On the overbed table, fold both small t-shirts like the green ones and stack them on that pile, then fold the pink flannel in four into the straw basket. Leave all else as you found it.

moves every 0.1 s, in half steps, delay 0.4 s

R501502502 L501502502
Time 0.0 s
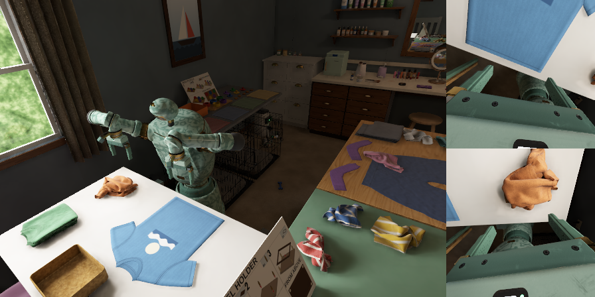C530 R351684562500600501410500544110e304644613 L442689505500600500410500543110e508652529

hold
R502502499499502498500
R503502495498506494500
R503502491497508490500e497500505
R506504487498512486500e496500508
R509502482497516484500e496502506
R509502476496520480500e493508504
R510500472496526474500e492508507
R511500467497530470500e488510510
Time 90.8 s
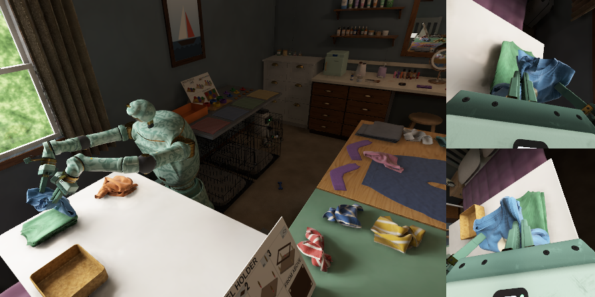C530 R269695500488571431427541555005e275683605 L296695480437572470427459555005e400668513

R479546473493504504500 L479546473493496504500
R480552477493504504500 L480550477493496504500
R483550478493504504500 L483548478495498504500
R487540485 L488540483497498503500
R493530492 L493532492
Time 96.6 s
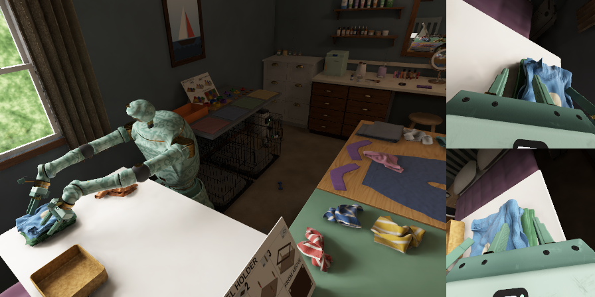C530 R251717492477566429426536557050e279693601 L293717461437566458425464556050e393682515

R522440535522494495500 L537442524511504482500
R521444533523494495500 L535444524510506480500
R521444533522494497505 L535444524510506480505
R521442533522494497500 L537442524510506480500
R521446531520494496500 L533446523508506480500
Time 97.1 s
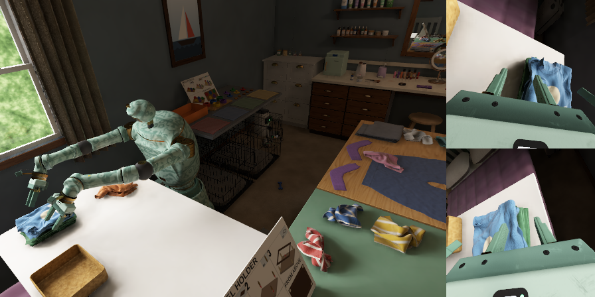C530 R252705500481576438424529558055e277685602 L302705464445576465423471557055e397674513

R512466519514496498500 L522466516506504487500
hold
R503502501
hold
hold
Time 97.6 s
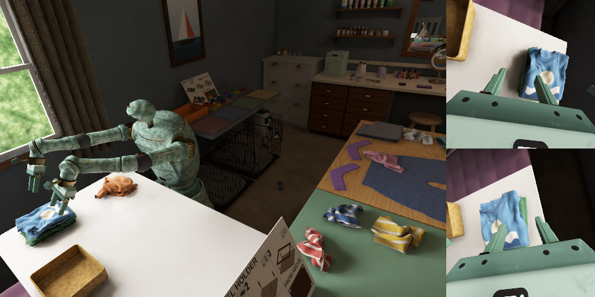C530 R257692507486586450422521559060e282673598 L309692469456586473422479560060e395664517

R521500520504500499500 L519500521498510494500
R541500537510498497500 L538502538498524486497e549486476
R553498546514496498500e481490525 L549502547496530482500
R553498546514496498497 L549502549496530482500
R553500546514498498500 L547502550498530482500
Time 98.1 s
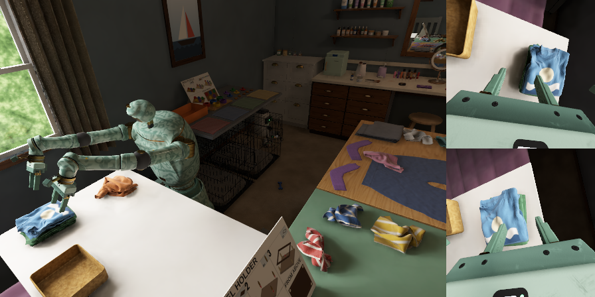C530 R258692508486587452422520559060e281673599 L310692469457587474423480560060e396664516

R553500546515496495500 L545502549498530482500
R553498546515496495500 L545502549498530482500
R555500547514496498500 L547502548498530482500
R555500547514496498500 L547502550498530482500
R553500546515496495500 L547502550499532484497
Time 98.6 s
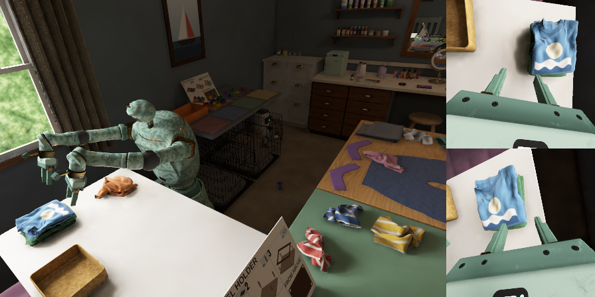C530 R271691519489592462421515559057e276671606 L322692481465592481439493579057e409661510

R553500546515498495497 L547502548499532484500
R554500546514498498500 L547504548498530482500
R553504546514498498500 L544508551498532486500
R551508547515498495500 L542510554501536489500
R551512547515498493500 L540514552503536491500
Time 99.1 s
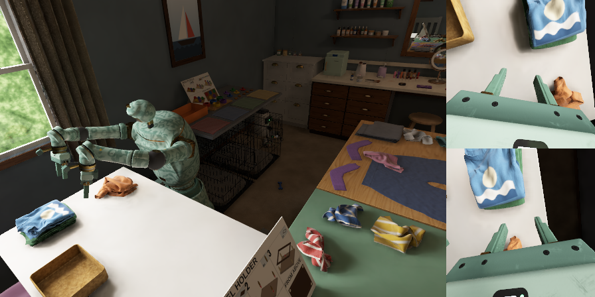C530 R285691531494596473419511558057e274667610 L334692494474596487463502593054e417659508

R551512547513500496500 L540514554504536492500
R551512547513500496500 L540514554504536492500
R551510547513500496500e502484508 L540514554502536493500
R550512545513500496500e503488503 L540514554502536493500
R550512545513500496500 L540514554503536491500
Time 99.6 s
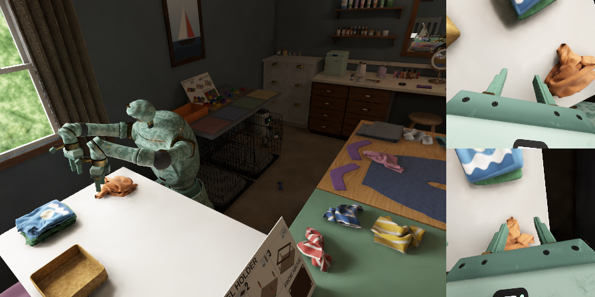C530 R299692542497599485418507557054e274661614 L344694507482598493493505600054e425660506

R550512545513498496500 L540516552503538491500
R550510545513498496500 L540514552504536492500
R551510547513500494500 L540514554502536493500
R547510542513500494500 L537512549502534493500
R528508527 L522508531503522495500
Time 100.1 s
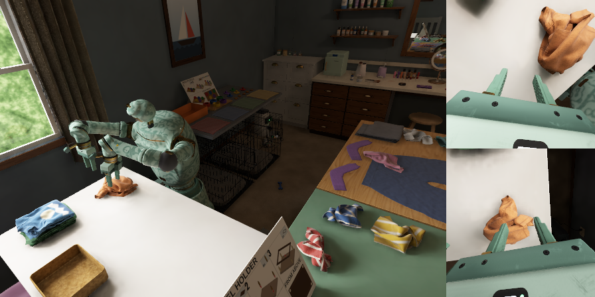C530 R313695555501600497418502558054e275657615 L356697522488599501529503596054e431661505

R511504509504500499500 L508504512
hold
R501502502
hold
R501502502500498500500 L502502499
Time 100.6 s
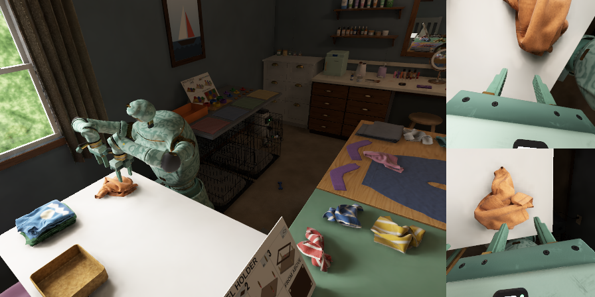C530 R322697563504600505418500558054e276655615 L363699531492600505551500586054e433662505

R500508500498484501500 L504500494
R499512498498470501497e496524489 L508500491501500502500
R499516498498464501500e494526489 L509498489501500504500
R502516499498462501500e497520490 L510500486503500503500
R502516499498462501500e496520493 L510500486
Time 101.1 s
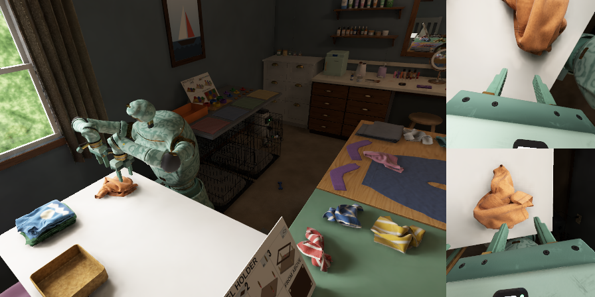C530 R323697563504600506417500556054e276655615 L363699531493600505550499586054e433662505

R499516498497462499500e499520490 L509500489501500502500
R499514498497462499500e498520492 L509498489501500504500
R500516500498462501497e498522492 L511498488
R502516499498464501500e499524490 L510500486503500503500
R500516500498464501500 L509500489
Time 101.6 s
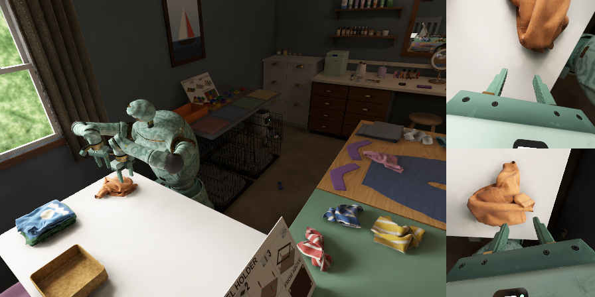C530 R322701563502600505403501526051e275662612 L365698528491599507550499586054e438664504

R500516500498462501500 L509500489501500502500
R500516500500462500497 L509498489501500502500
R500514500500464500500e498506501 L511498488501500504500
R500516500497464499500e499500503 L510500486503500503500
R500516500497462499500 L511500488
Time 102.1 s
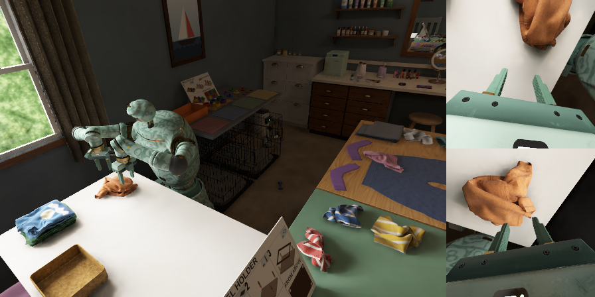C530 R322704562501600503400501491048e274670610 L368698524488599509550499586054e442666504

R500516500498462501497 L509500489501500502500
R499514498498464501500 L509498489501500504500
R500514500498464501500e498508501 L509500489
R500516500498462501500 L509500489503500503500
R500516500498464501500 L508500487
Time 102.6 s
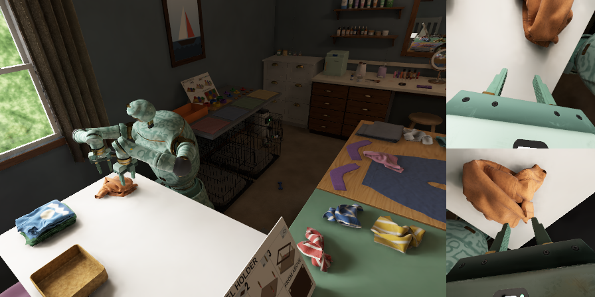C530 R322709562500600502411501454042e273674610 L370697520485598510550499586054e446667504

R502520499497474499500 L514500485503500503500
R502524499500486500497 L516500484504500505500
R500524500500490500497 L516502484502500508500
R502522499500492500500 L516502484502500506500
R500516500 L510502491
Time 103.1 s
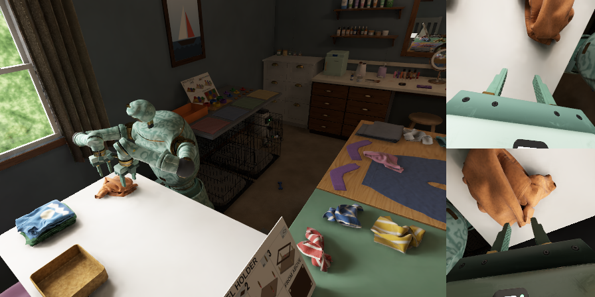C530 R322712561500600500429500430042e273679609 L373697517483598512550498586054e450669504

L503500497501500502500
R501502502500500500500
L501502502
hold
hold
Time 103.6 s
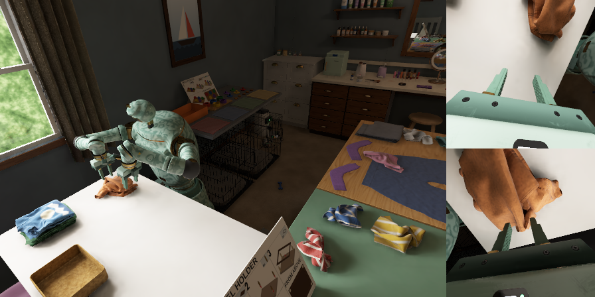C530 R322717561500600500434500425039e272683609 L376697513479597515551498586054e455672504

hold
L498502501
hold
L501502502
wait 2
R518508490500504500500
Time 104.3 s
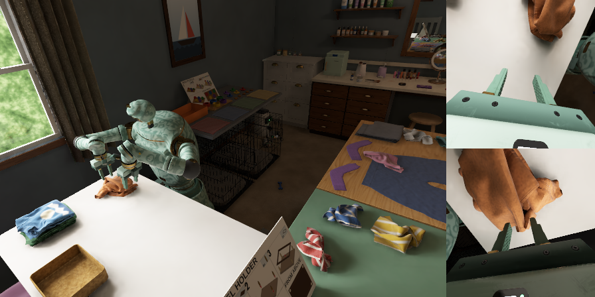C530 R322717561500600500434500425039e272683609 L376697513478597515551498586054e454672504

R533516479500506500500
R528524483500504500500
R511530494
R501532502
R499530503e501526502
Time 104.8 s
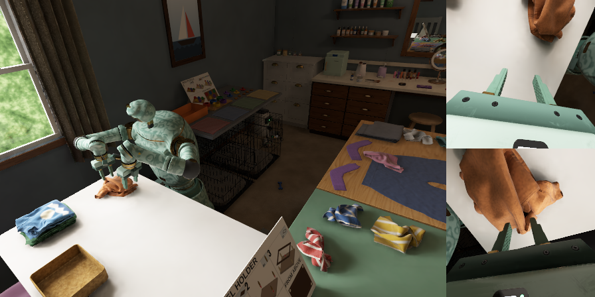C530 R326719558500600500432500426039e275683606 L376697513478597515551498586054e454672504

R501518502
R501508502
hold
R500502500500500500494
hold
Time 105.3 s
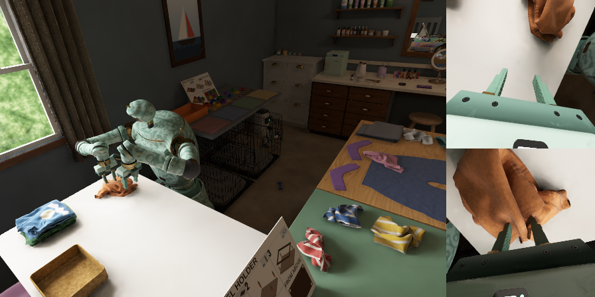C530 R327725558500600500432500427039e275689605 L376697513478597515551498586054e454672504

R501502502500500500497
hold
hold
R500502500500500500494
hold
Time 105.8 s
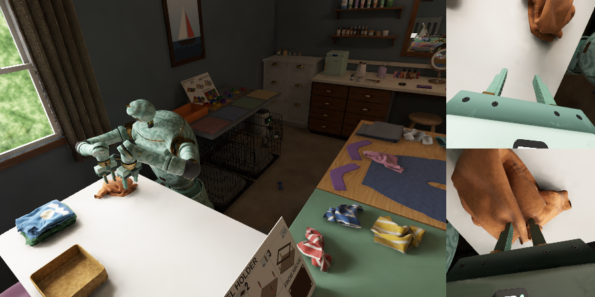C530 R327725558500600500432500427030e275689605 L376697513478597515551498586054e454672504

R503502501498500501495
hold
hold
hold
R500502500500500500494
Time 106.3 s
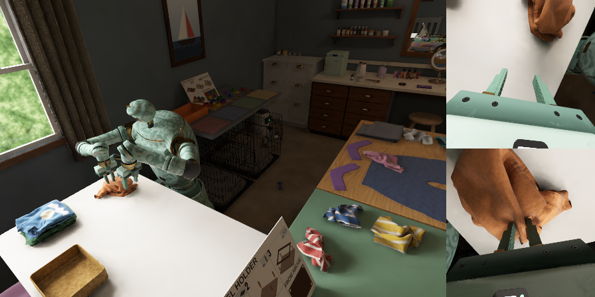C530 R327725558500600500432500427019e275690605 L376697513478597515551498586054e454672504

hold
R500502500500500500497
hold
hold
hold
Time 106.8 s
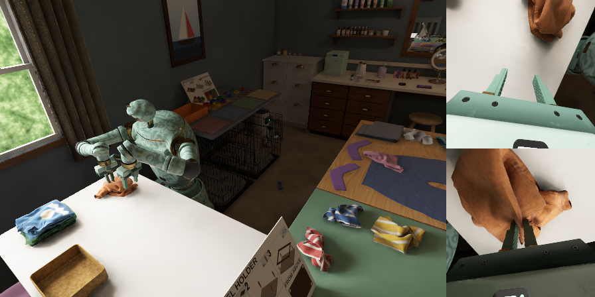C530 R327725558500600500432500427013e275690605 L376697513478597515551498586054e454672504

R501502502500500500497
hold
R501502502500500500497
hold
hold
hold
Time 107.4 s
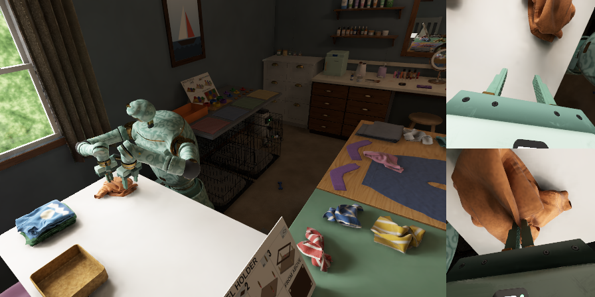C530 R327725558500600500432500427006e275690605 L376697513478597515551498586054e454672504

hold
R500502500500500500504
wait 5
R503476501
R504450501
R504438499
R504440499e507446496
R504440499e511446494
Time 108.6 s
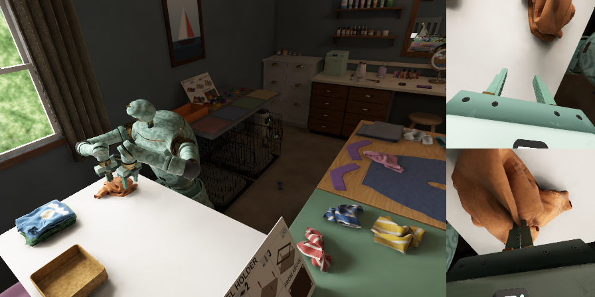C530 R327723558500600500432500427004e275688605 L376697513478597515551498586054e454672504

R504444499e510442499
R502466499e507456502
R501488502
hold
hold
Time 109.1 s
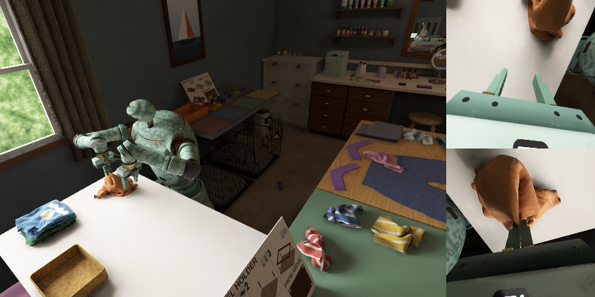C530 R328708557500600500432500427004e277673604 L376697513478597515551498586054e454672504

hold
hold
hold
hold
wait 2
R505476482495500504500 L512494479502498506500
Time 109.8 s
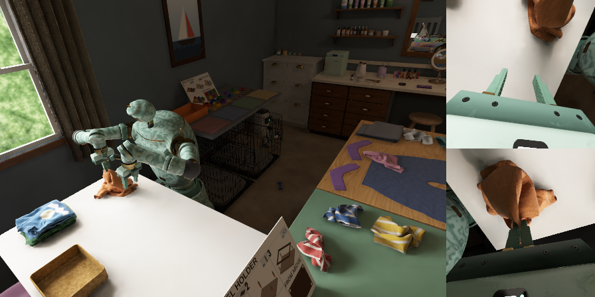C530 R328705557500600500432500427004e277671605 L376697513478597515551498586054e454672504

R511450463490500507500 L525486459504498513500
R515438455488500510500 L534484447505498517500
R514440458487500511500e534442487 L532484448505498517500
R511440456486500509500e535442491 L530484450503498516500
R513438456486500509500e539452485 L530484450503496516500
R514438458486500509500e543458482 L530484450503496516500
R513440456486500509500 L530484448503496516500
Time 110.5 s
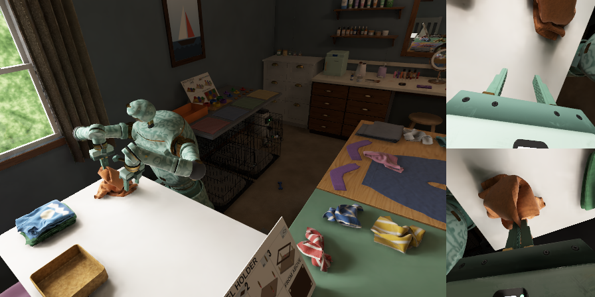C530 R330693549494600492432490427004e284661600 L382693503468593518549500587054e462675506

R511440456486500509500 L530484448503498516500
R514440458484500509500 L530484450505498515500
R514440458484500509500 L530484450505496515500
R512444460486500509500 L527484454503496516500
R507464475492500507500 L518492471501498510500
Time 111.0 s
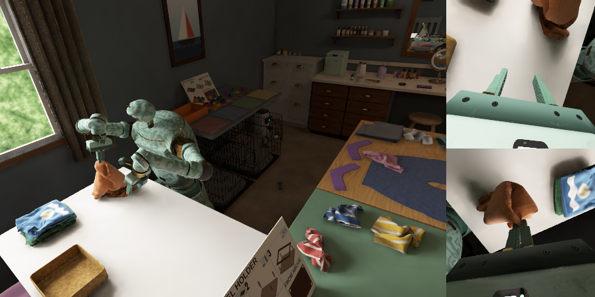C530 R333677537486597481433477429004e295650596 L390689489454587520547504588054e469678508

L507498489
hold
R499502503
hold
hold
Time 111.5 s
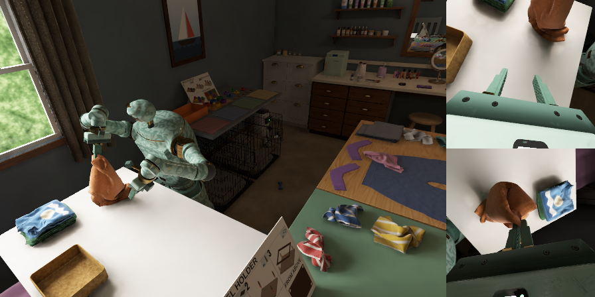C530 R335665528480594473435466432004e304644594 L395686480445581522544506589054e471679509

hold
hold
hold
hold
hold
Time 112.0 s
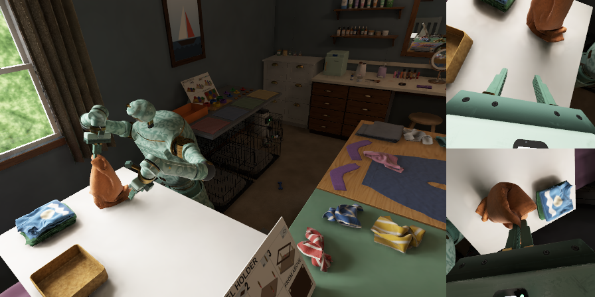C530 R335665528480594472435466432004e304645594 L395685480446581521544506589054e471679509

hold
hold
hold
hold
hold
